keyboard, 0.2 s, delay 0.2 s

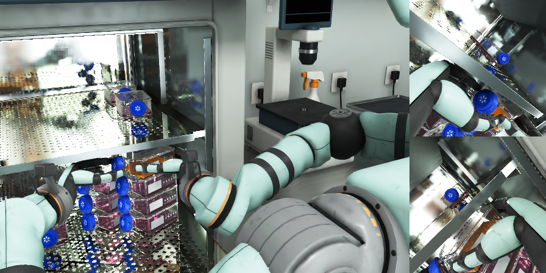R -108 295 695, -93 0 36, 36 0 93, 81, tips 13 0 106, 18 96 100, 4 97 101. L -168 294 662, 87 -2 49, 49 -1 -87, 28, tips 13 -11 104, 13 -68 105, 6 -36 60. Camera 1416, -1 34 94, 100 2 0

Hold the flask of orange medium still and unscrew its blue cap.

R> x12 L> d1 r1 s1 i1
